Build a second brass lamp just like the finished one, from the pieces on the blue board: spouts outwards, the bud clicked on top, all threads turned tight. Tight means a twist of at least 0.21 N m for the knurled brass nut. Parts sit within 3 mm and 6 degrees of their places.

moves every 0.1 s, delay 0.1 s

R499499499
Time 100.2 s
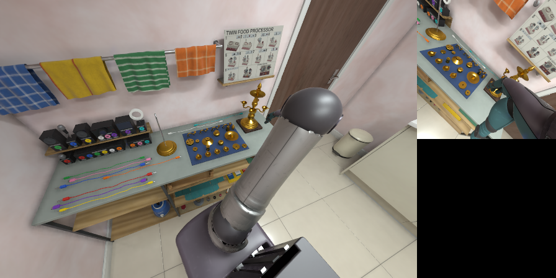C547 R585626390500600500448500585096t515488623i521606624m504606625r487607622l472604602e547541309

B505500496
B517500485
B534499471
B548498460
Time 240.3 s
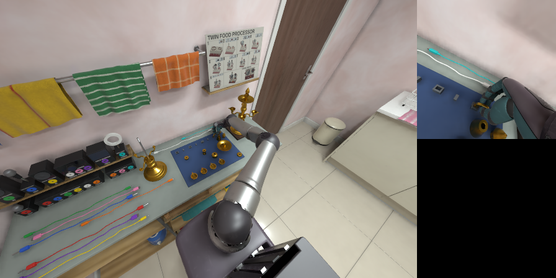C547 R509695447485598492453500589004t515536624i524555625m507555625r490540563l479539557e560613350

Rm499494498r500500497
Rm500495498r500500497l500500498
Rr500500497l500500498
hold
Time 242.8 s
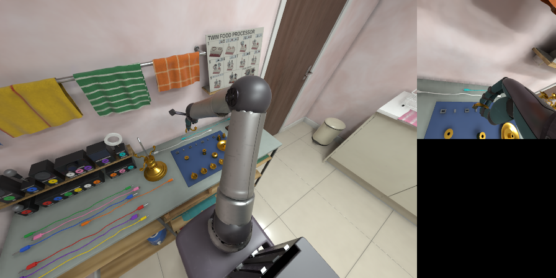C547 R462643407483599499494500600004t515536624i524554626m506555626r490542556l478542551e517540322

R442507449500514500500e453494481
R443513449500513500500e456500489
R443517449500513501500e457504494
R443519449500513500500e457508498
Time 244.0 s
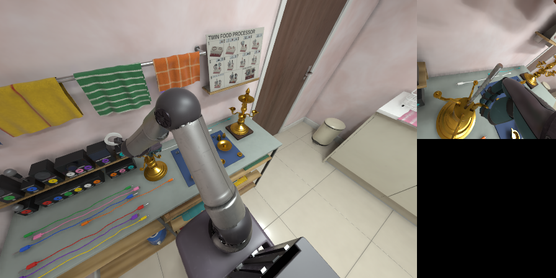C547 R417657367484599505529500596004t515536624i524554626m506555626r490542556l478542551e480545315

hold
hold
R501500500
hold
hold
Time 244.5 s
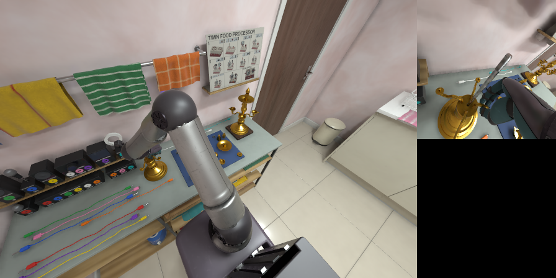C547 R416659367484599505529500596004t515536624i524554626m506555626r490542556l478542551e478546316

R502499500501499500500m499494497r500501500
R502499501502498500500
R502500501502496499500
R502500501502495498500
R502500501502495498500
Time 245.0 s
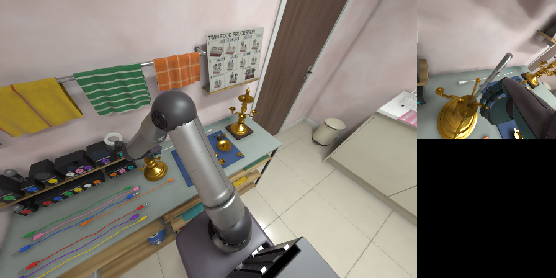C547 R416659367484599506528499596004t515536624i524554626m506554625r490543556l478542551e478546315

R502500501502495498500
R502500501502495499500
R502500501501495499500
R502502501501497499500
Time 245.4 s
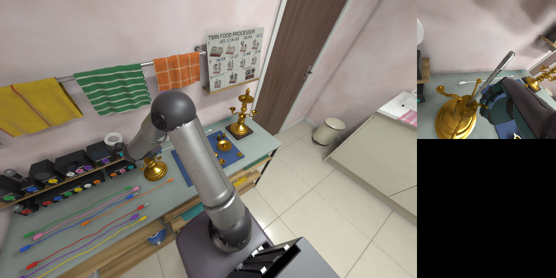C547 R416660367486599507522496597004t515536624i524554626m506554625r490543556l478542551e478546315

R502504501
R502507500
R501507500
hold
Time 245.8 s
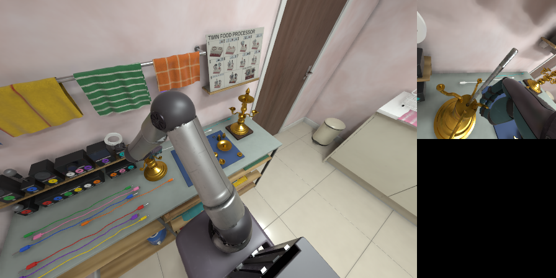C547 R417661368487599507520495598004t515536624i524554626m506554625r490543556l478542551e477546315

hold
hold
hold
hold
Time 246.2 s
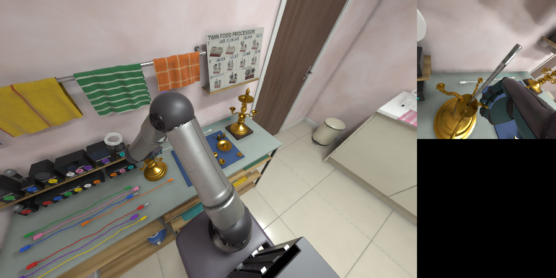C547 R416662368487599507520495598004t515536624i524554626m506554625r490543556l478542551e476547316

R502500499
R502499499
R502495499
R501491499
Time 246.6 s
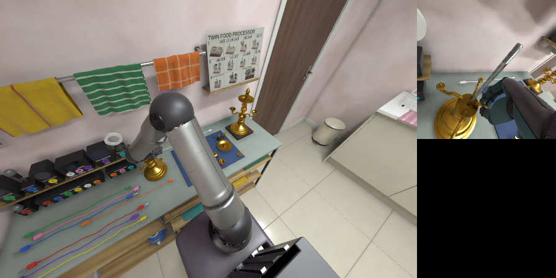C547 R417662368487599507520495598004t515536624i524554626m506554625r490543556l478542551e476547316

R501491500
R501493500
hold
hold
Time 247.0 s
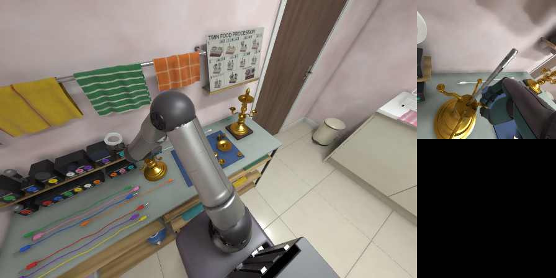C547 R417660368487599507520495598004t515536624i524554626m506554625r490543556l478542551e477546315

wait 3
R502499500
R503499500
hold
R503499500
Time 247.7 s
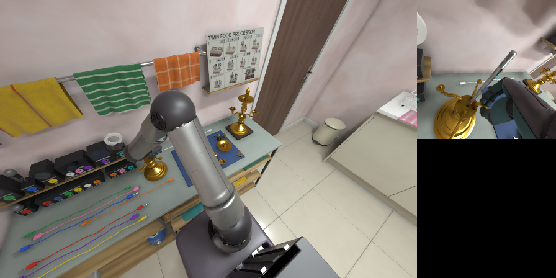C547 R417660368487599507520495598004t515536624i524554626m506554625r490543556l478542551e477546315

hold
hold
R501499500499499497500
R500499500498499495500
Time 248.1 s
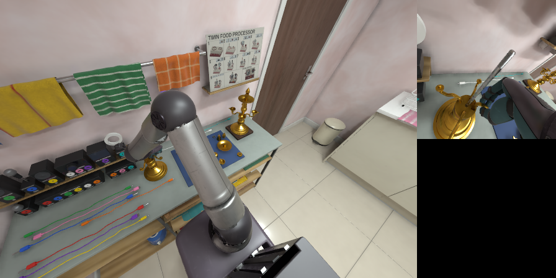C547 R417660368487599507520495598004t515536624i524554626m506554625r490543556l478542551e478546315

R500498500497498492500
R499498500497498491500
R500498500497498490500
R499499499497499490500
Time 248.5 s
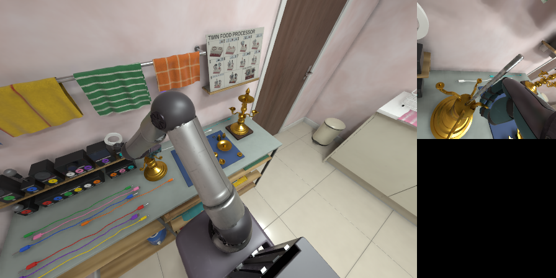C547 R417660368495600505518496598004t515536624i524554626m506554625r490543556l478542551e477547316

R499501499497499491500
R500502499497499492500
hold
hold
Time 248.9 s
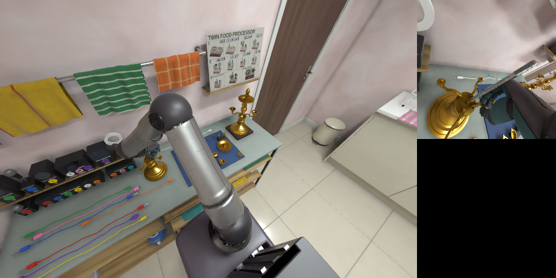C547 R417660368504600501516498599004t515536624i524554626m506554625r490543556l478542551e475549318

hold
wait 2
R500499500
R500499500500501499500
hold
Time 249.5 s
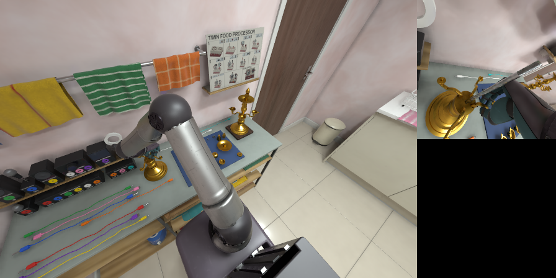C547 R417660368506600501516498599004t515536624i524554626m506554625r490543556l478542551e474550318

R500499499501501499500t500509497m500495497
R501501499
R501504499
R501506500
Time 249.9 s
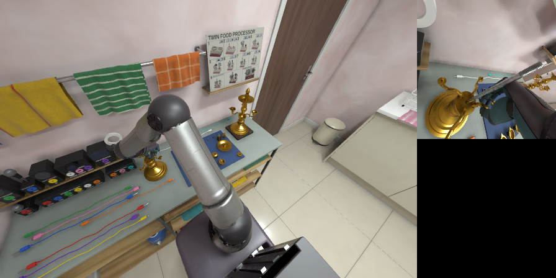C547 R416661368507600502517497598004t515536624i524554626m506554625r490543556l478542551e474550318

R501507500
R501505500
hold
hold
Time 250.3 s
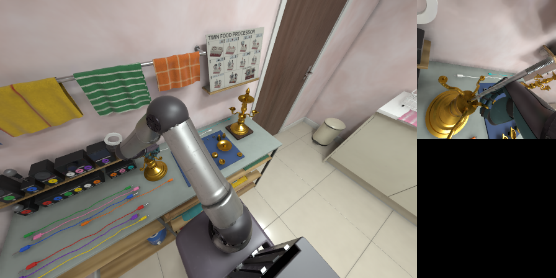C547 R416663368507600502517497598004t515536624i524554626m506554625r490543556l478542551e472551319

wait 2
R502500500
R502503500
R502505499500502500500e497505506
R501505498500506500500
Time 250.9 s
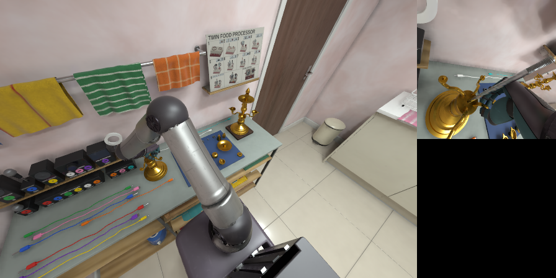C547 R416663368507600502517497598004t515536624i524554626m506554625r490543556l478542551e472551319

R501503497500508500500
hold
R501500499500502500500
hold
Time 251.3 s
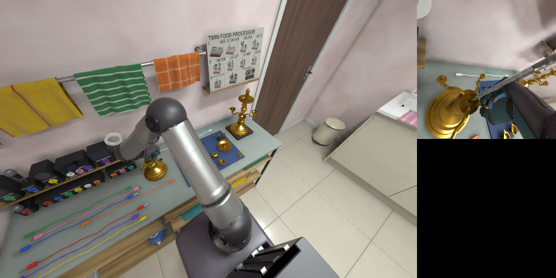C547 R416665367507600501523497597004t515536624i524554626m506554625r490543556l478542551e471553320

hold
hold
Rt501507498m500496498
Rt500503499i500498499m500499499
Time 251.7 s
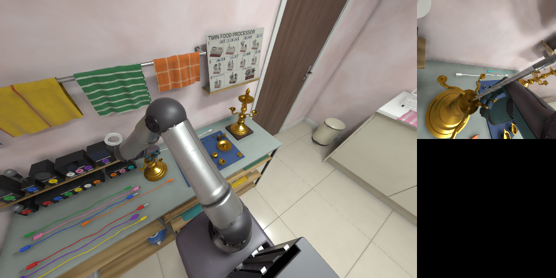C547 R416665367507600501523497597004t515536624i524554626m506554625r490543556l478542551e471553320

Rt500499500i500501500m500501500
Rt500497500i500503500m500503500
Rt500495500i500505500m500505500
Rt500491500i500512500m500510500r500500503l500500502
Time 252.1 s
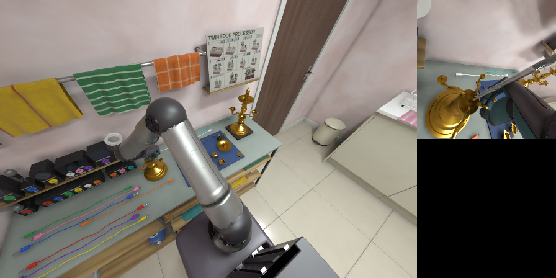C547 R416665367507600501523497597008t514533624i524556626m506557625r490543556l478542551e471553320

Rt500495500i500510500r500497506l501498505
Rr500499504l501497506
Rt501500500r500498505l500498503
Rr500499505l500500502
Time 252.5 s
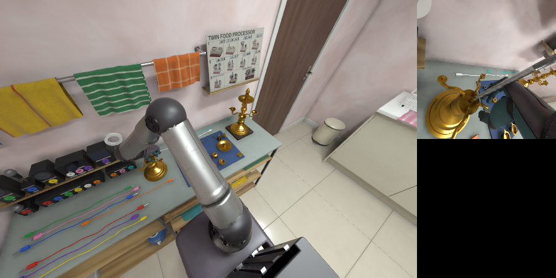C547 R416665367507600501523497597024t514527624i524567626m506566625r490541561l479540556e471553320

Rl500500502
hold
hold
R502489499t500494500i500506500m500507500l500500501
R505479501500501501500
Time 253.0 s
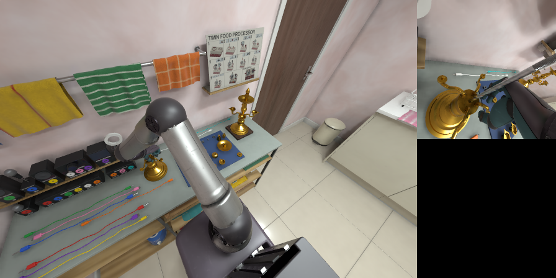C547 R416665367507600501523497597025t515527624i524567626m506566625r490540566l478540558e471553320

R519472509500506502500
R536474518501512504500
R551479527502517506500t500499500l501499501
R560486532502520507500e531485500
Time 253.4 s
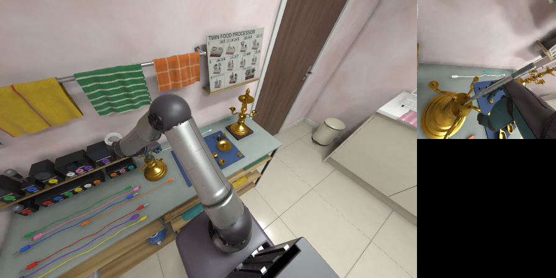C547 R420659369506600501528497596036t515521624i524573626m506573625r490540566l478540559e475549319

R565493534503522507500e529488502
R568500534503523507500e526492505
R568507533504524507500
R567514531504524507500
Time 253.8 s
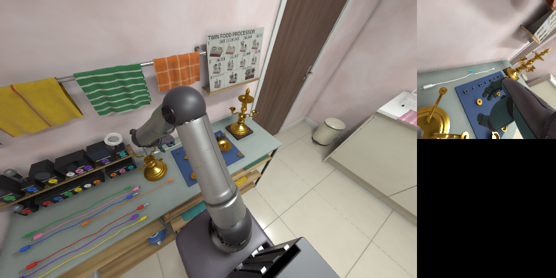C547 R438655380499600503548498588037t515521624i524573626m506573625r490540566l479539560e484545319

R565522529505524507500
R563528527505523507500
R562535525506523506500e502514522
R559539524506523506500
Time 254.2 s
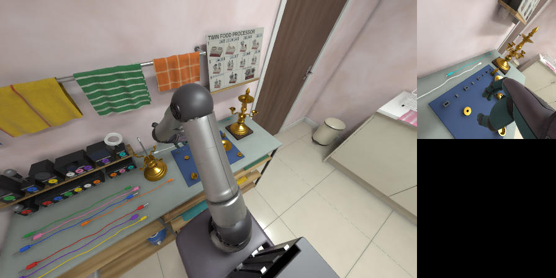C547 R459662391492599510571499571037t515521624i524573626m506573625r490540566l479539560e488546323

R558542523507523505500
R557544522507522505500
R554544521507521504500
R550542519506519504500e496530530
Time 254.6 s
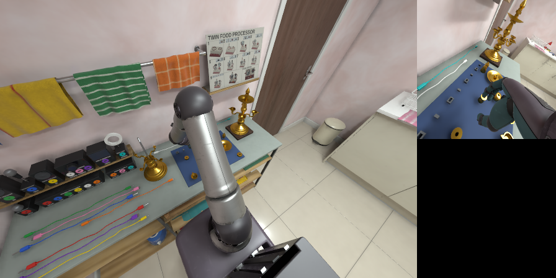C547 R475674398490598517584499554037t515521624i524573626m506573625r490540566l479539560e487551329

R539538514505515503500e496528526
R527531510503511502500
R515521504502506501500
hold
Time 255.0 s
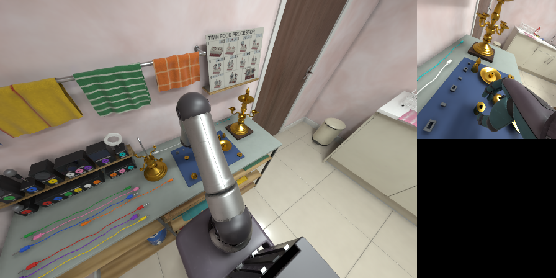C547 R487686403490596524592500538037t515521624i524573626m506573625r490540566l479539560e485560338

hold
hold
hold
hold
hold
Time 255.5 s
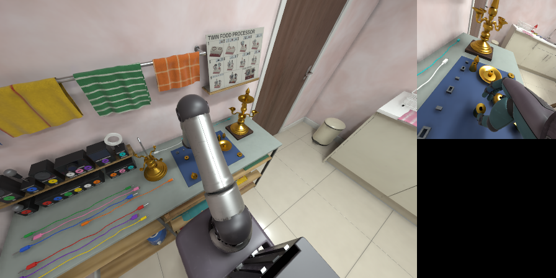C547 R489689404490596525593500536037t515521624i524573626m506573625r490540566l479539560e484562339

hold
R500500500
hold
hold
R500499499
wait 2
R499506499
R498512498
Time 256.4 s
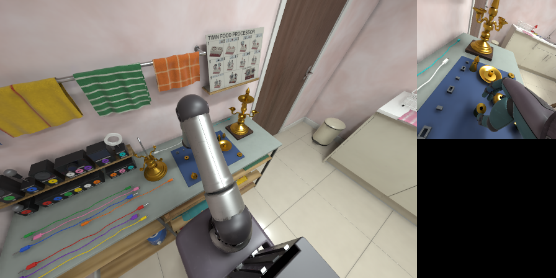C547 R489689404490596525593500536037t515521624i524573626m506573625r490540566l479539560e484562339

R498516498
R498515498
R500510499
hold
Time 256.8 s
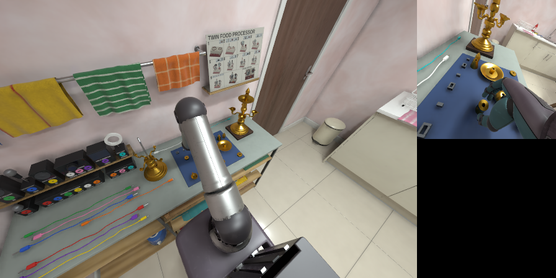C547 R488693403490596525593500536037t515521624i524573626m506573625r490540566l479539560e482565341

R501502500
hold
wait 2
Rt500505500i499494500m500495500
hold
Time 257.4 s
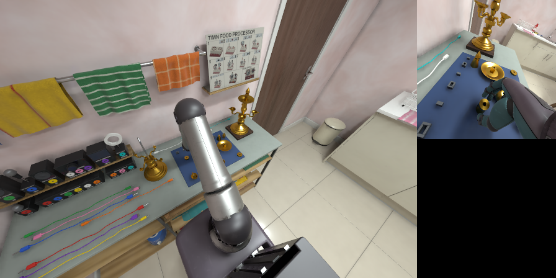C547 R488694403490596525593500536037t515521624i524573626m506573625r490540566l479539560e481566341

Ri500493500m500495500
Rt500504500i500494500m500495500
Rt500504500i500493499m500495500
Rt500504500i500499499m500495500
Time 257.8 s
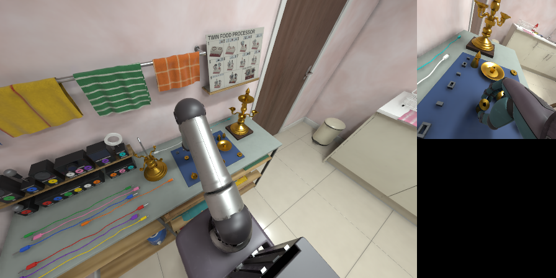C547 R488694403490596525593500536025t515526624i524566626m506567625r490540566l479539560e481566341

Rt500499500m500495500
Rt500502500i500498500m500499500
Rt500506499i499494500m500498499r500500499l500500499
Rt501510498i499494499m500498498r500500497l500500497
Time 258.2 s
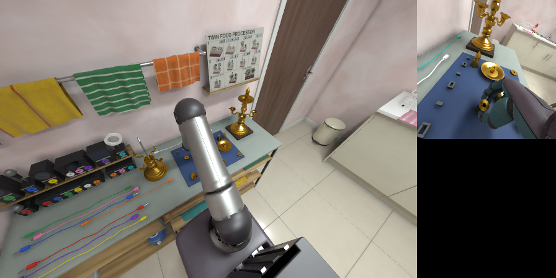C547 R488694403490596525593500536023t515526625i524565625m506563626r490540566l479539560e481566341

Rm500497498l501500497
Rt501511497i499494498m500496498r500500497
Rr500500497l501501497
hold
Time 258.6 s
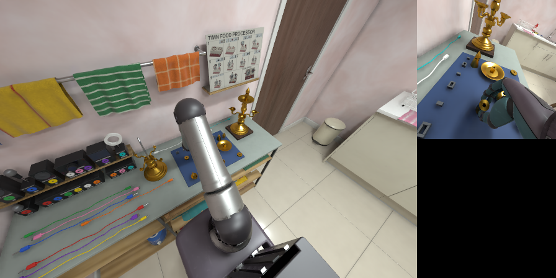C547 R488694403490596525593500536020t515528624i524563626m506563625r490540562l479539557e481566341

Rm500495499r500500497l500500498
Rr500500497l500500498
Rl500500498
R501496499t501511497i499493498r500501498l500501498
R501490499t501512497
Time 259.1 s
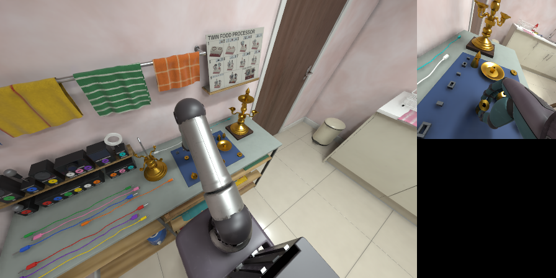C547 R488694403490596525593500536020t515528624i524563626m507563625r491540559l479540553e481566341

R499478498500499500500r499501499l500501499
R495465497500496500500r499501499l500501499e513474484
R488457494500491500500e514467478
R479455491500484500500t502513497i499492498m499494498r500501499l500501499
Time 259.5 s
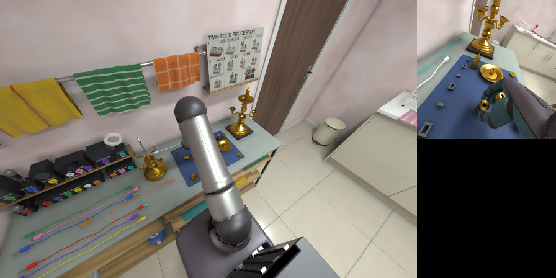C547 R488690403490596525593500537020t515528624i524563626m507563625r490541557l478541552e483563339

R472457487500478500500r500502499
R467460486500474500500
R465462485500473500500
R465463485500473500500
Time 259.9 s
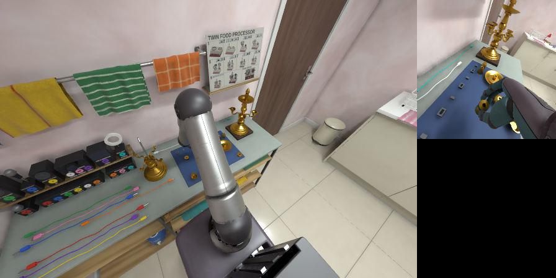C547 R480677400485596523584500554020t515528624i524563626m506562625r490543556l478542551e486552330

R464463484500473500500
R465463484500472500500
R464463485500472501500
R465463485500472501500
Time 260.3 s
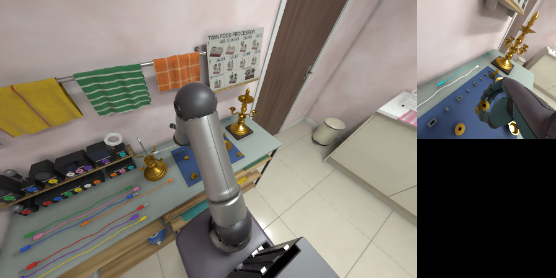C547 R469665395480596518565500576020t515528624i525563626m506562625r490543556l478542551e490544321

R465463485500473500500
R465463485500473500500
R464463486500473500500
R464463486500473501500
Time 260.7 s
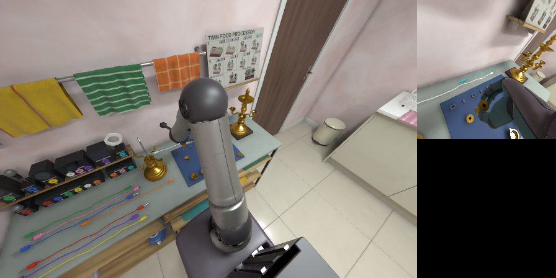C547 R457654391475596511540500592019t515528624i525563626m506562625r490543556l478542551e495538313

R464462486500472501500
R464462486500472501500
R464462486500472500500
R464462485500472500500
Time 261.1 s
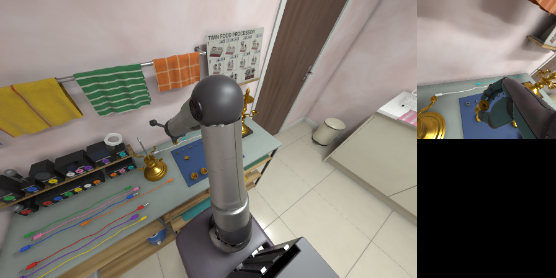C547 R446643386473596503512501599019t515528624i525563626m506562625r490543556l478542551e502534307

R464462486500472500500e529500504
R464463485500472500500e530503510
R464463486500472501500e529505515
R464463485500472501500e527508520
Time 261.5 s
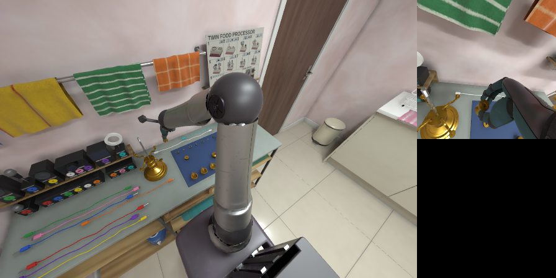C547 R435632381474596495484501599019t515528624i525563626m506562625r490543556l478542551e510534308

R463462485500472501500e525510523
R463462485500472500500e522514528
R464462485500473501500e518516531
R465463486500473501500e513519533
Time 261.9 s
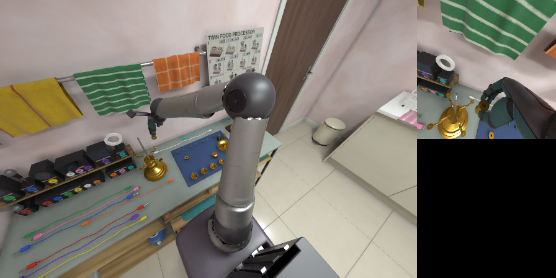C547 R423621377476596487456501590019t515528624i525563626m506562625r490543556l478542551e517536314

R470469487500477501500t502512497i498491497m500496498e508518531
R476480490500481501500
R484490493500487500500
hold
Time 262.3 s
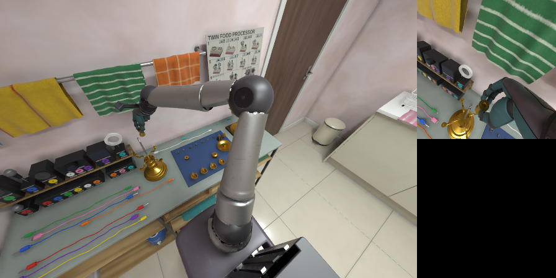C547 R413612372480596482434501576019t515528624i524563626m506562625r490543556l478542551e521541323

hold
hold
R501498498500500501500
R501499499
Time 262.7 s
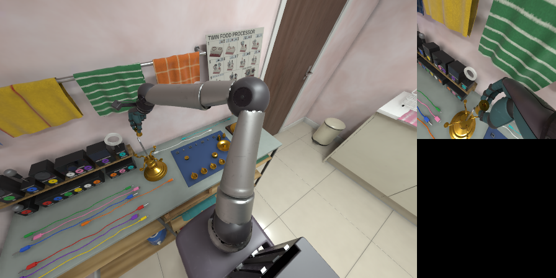C547 R411611371481596481430501571019t515528624i524563626m506562625r490543556l478542551e520543326

hold
hold
R496500495502500499500
R491500492503500498500
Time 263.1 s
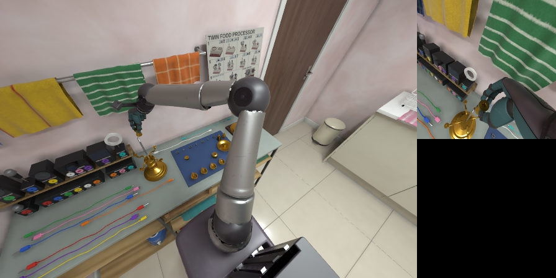C547 R411611371481596480430500571019t515528624i524563626m506562625r490543556l478542551e521543326

R490503491503500498500
R493506493
R497506496
R500503498501500500500
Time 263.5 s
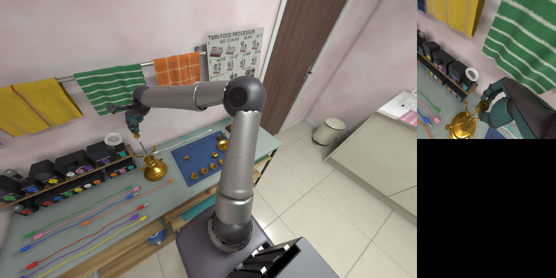C547 R408613369483597483430500571019t515528624i524563626m506562625r490543556l478542551e518542325

hold
hold
R501499499
hold
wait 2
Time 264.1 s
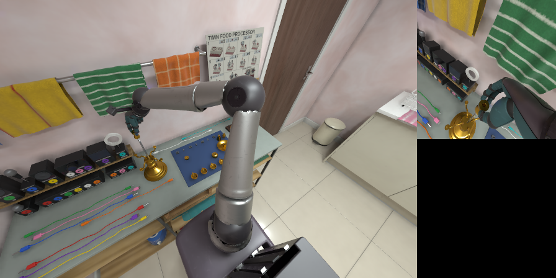C547 R408613369483597484430499571019t515528624i524563626m506562625r490543556l478542551e517542324

R501500499
R502502499
R502504499
R502506499
R501506499
hold
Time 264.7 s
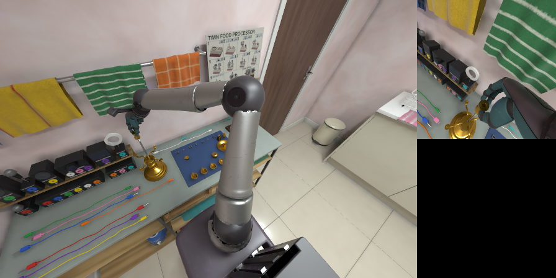C547 R408615369483597484430499571019t515528624i524563626m506562625r490543556l478542551e517542325

R501502499
hold
hold
hold
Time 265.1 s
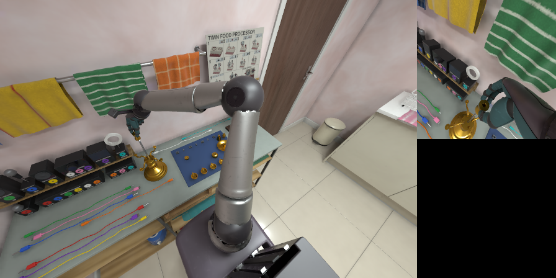C547 R408616369483597484430499571019t515528624i524563626m506562625r490543556l478542551e516542325

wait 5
R502510500t501512497i498491497m501497499
R502522500499500501500
R502539500498500502500
R502550500497500503500
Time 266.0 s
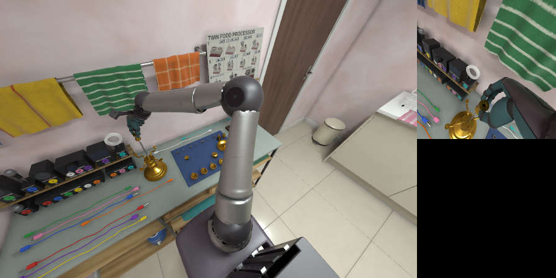C547 R408618369482597484430499571020t515528624i524562626m506563625r490543556l478542551e516543325

R502558499
R502562499e484516519
R501563499e478515518
R501563499e474515516
